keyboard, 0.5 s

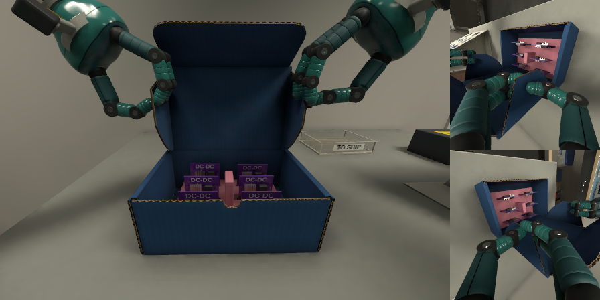R 118 20 252, -66 75 2, -75 -66 5, 0, tips 0 -6 143, 12 0 144, -12 11 147. L -94 35 260, 68 74 -1, -74 68 -1, 2, tips 0 11 126, 12 -8 134, -12 -9 132. Base. Head 0 22. Camera 1069, 0 37 93, 100 0 0

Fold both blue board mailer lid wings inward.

R> a5 f23 s25 i11 j2 L> d6 f22 s24 i11 l3 x2 thumb 0 1 2 index 0 1 -1
